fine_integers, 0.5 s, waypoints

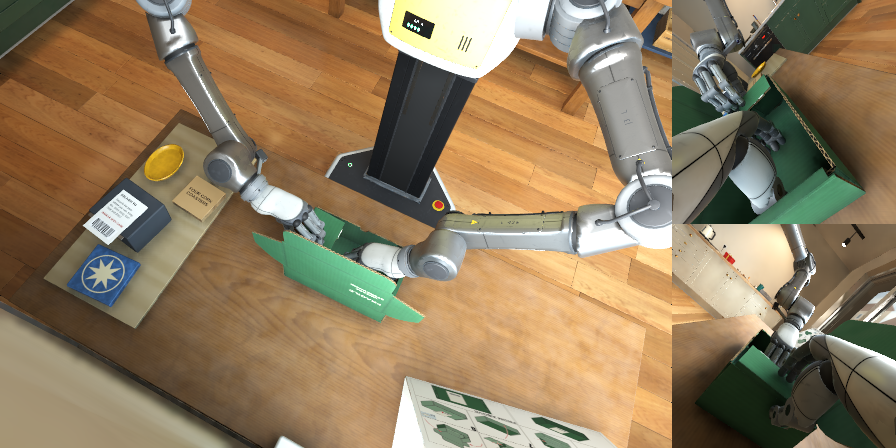R 559 -75 86, 13 45 -88, -1 89 45, 45, tips 14 21 134, 25 82 136, 6 82 135, -11 78 132. L 543 86 18, 14 -1 -99, 0 100 -1, 78, tips 11 -5 134, 23 -102 135, 7 -97 135, -11 -98 131. Base. Camera 952 109 989, -45 -14 -88, -44 89 9
55888,-7500,8555,295,29253,7022,4450,1380,2131,13375,2463,8241,13559,633,8161,13512,-1143,7842,13150,54251,8649,1780,-28,29976,-168,7795,1116,-522,13387,2312,-10170,13465,670,-9705,13492,-1129,-9811,13118,0,0,0

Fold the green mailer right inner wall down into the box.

55958,-7450,6773,-117,29930,2656,2347,1395,2812,13349,2464,7805,13465,631,7946,13534,-1146,7717,13153,54141,8992,607,33,30008,1,7655,1092,-666,13374,2436,-9873,13514,672,-9625,13471,-1125,-9889,13113,20,4,-1
